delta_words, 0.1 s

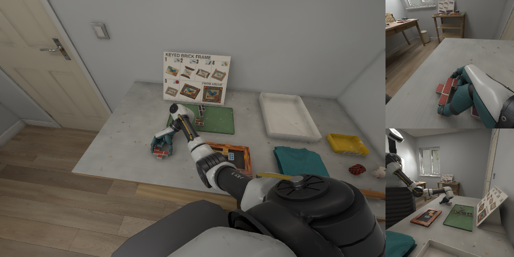R -152 647 384, -9 76 -64, -99 0 14, 52, tips 15 1 125, 15 93 126, 6 43 74, -10 40 66, -21 39 59. Base. Camera 663, 1 77 64, 100 -1 0

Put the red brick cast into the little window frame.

R right 0 close 18t500516500i501484500m500500497r500500497l500500497
